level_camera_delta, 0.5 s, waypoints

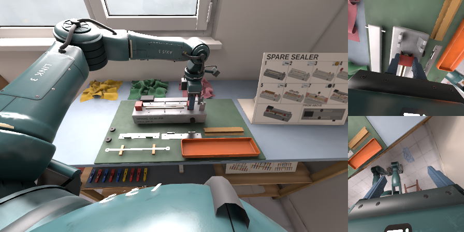R 419 132 106, -1 100 0, 95 1 -31, 110. L 72 343 421, 0 100 1, 2 1 -100, 33. Base. Head 18 45. Camera 437, 0 71 71, 100 0 0

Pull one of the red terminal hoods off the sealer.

R499500500500500499500 L498481500500499499467 B499500500 E500500
